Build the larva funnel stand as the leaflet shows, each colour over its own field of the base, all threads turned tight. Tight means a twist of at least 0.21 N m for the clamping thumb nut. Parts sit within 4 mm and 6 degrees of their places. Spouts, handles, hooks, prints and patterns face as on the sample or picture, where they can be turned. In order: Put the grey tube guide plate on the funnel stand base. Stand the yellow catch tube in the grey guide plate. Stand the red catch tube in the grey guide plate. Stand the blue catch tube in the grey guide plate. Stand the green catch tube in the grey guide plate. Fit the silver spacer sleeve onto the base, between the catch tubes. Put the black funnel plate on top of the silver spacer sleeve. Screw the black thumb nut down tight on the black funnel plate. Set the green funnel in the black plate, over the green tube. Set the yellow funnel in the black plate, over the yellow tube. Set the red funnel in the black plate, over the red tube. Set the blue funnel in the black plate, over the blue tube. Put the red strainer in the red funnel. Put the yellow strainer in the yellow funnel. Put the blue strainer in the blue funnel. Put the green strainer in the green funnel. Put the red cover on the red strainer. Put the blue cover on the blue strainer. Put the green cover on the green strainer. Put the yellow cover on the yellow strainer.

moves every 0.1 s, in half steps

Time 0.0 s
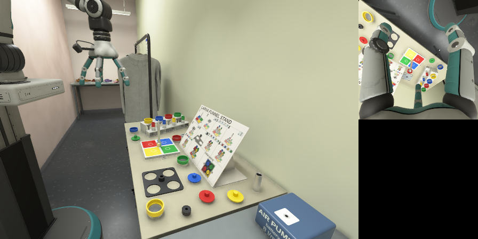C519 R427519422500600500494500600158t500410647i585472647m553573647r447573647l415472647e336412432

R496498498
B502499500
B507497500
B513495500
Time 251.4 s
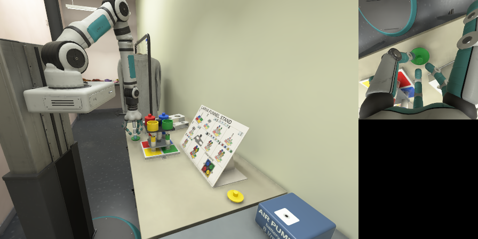C519 R431605493500600500582500558033t500475646i613463629m515520647r486520647l390464632e424442477

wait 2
R498502499
R498506499
R499512497
R499516497t500501500m498498499r501498499l497499497
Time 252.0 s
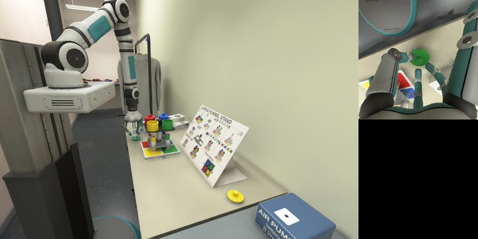C519 R431607493500600500582500558033t500475646i613463629m515520647r486520647l390464632e424443478

R499520497
R500520500t500504498i497501502m497496498r503496498l498499498
R500514500t500501500i501500500m499499500r500499500l497499497
R499508497i501500499r500501500
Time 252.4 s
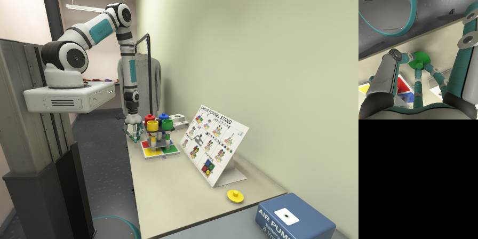C519 R431611493500600500582500558027t500478645i611464630m513517646r487517646l391464632e425447481

Rt500502499i499500501m499499499r501499499l498499498
Rt500500501i501500500m500500501r500500501l497499497
Rt500501500m500499500r500500501
Rt500503499i497501503m498497499r501498499l499500499
Rt500502500i500499500m499498500r501499500l497499497
Rt500503501i501500499m498497501r502497501
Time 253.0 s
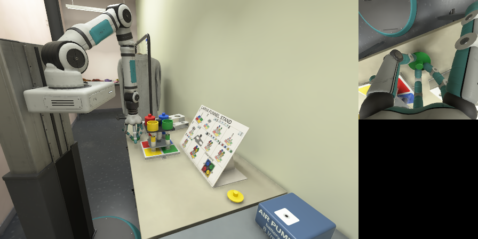C519 R431612493500600500582500558024t500480646i611464631m512516646r488517646l391465633e425448481

Rt500503501m498497501
Rt500504500m497496500r503496500
Rt500505500m496495500r504495500
Rt500505500i502499498r504495499
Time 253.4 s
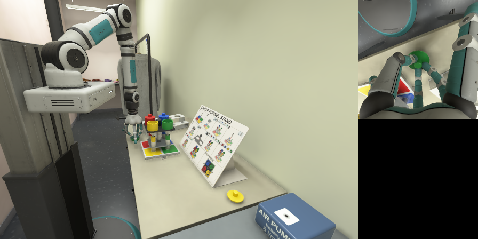C519 R431612493500600500582500558017t500484646i611464631m510513647r490514647l391464632e425448481

Rt500501500m499499499r501499499
Rt500503497i501499499m497497497r502497497l498499498
Rt500505496i497501503m496495496r503495496l501500501
Ri494502505m497496497l504501503
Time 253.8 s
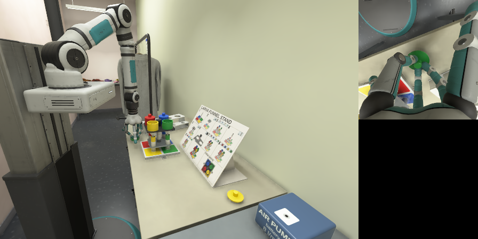C519 R431612493500600500582500558014t500485646i611464631m508511647r491512646l391464633e425448481

Rt500506498i493502506r504496498l505502504
Ri495502504m497496498l504502504
Ri495502504l506502504
Rt500505497l504501503
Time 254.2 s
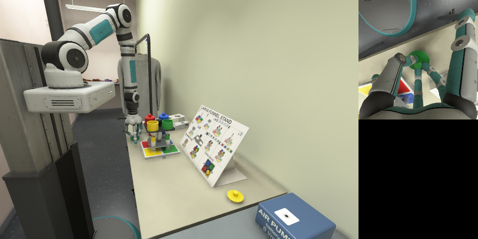C519 R431612493500600500582500558013t500485647i604466637m509511647r491513647l397467637e425448481

R498494499i496501502l501500501
R498488499
R499476497i497501502
R502460496i495502503
